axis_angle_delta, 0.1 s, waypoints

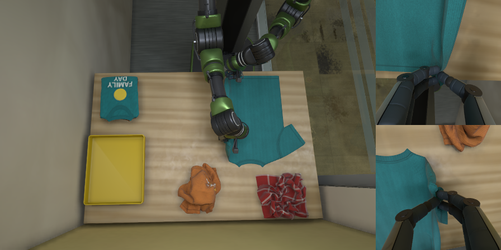R 695 -55 110, 4 -11 -99, 8 -99 11, 0, tips 0 -5 142, 12 6 144, -12 7 144. L 391 -49 61, 1 -9 -100, 8 -99 9, 0, tips 0 6 142, 12 -6 144, -12 -6 144. Base. Camera 879 -219 1093, -22 0 -97, -7 100 1

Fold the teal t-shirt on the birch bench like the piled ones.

right position: -0.2 2.9 0.8; rotation: -0.65 -0.76 0.09 5.9; thumb: 0.0 1.4 -0.7; index: 0.0 -1.2 -0.5; middle: 0.0 -1.1 -0.6
left position: -0.1 0.8 0.3; rotation: -0.99 0.10 0.04 1.4; thumb: 0.0 -1.5 -0.8; index: 0.0 1.1 -0.5; middle: 0.0 1.1 -0.5
